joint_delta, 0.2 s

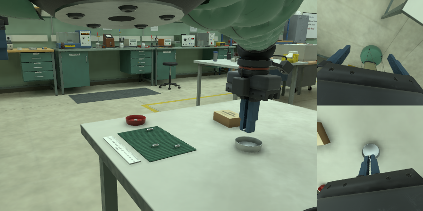R joints 93 37 -99 64 -85 84 -142, 997 -351 53, -1 0 -100, -20 -98 0, 7. L joints 94 51 -81 125 99 -99 75, 617 174 202, 0 0 -100, 0 -100 0, 110. Torso joints 611. Camera 473 -636 250, 64 72 -26, 75 -66 1

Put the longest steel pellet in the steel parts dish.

R496499499493496495493493
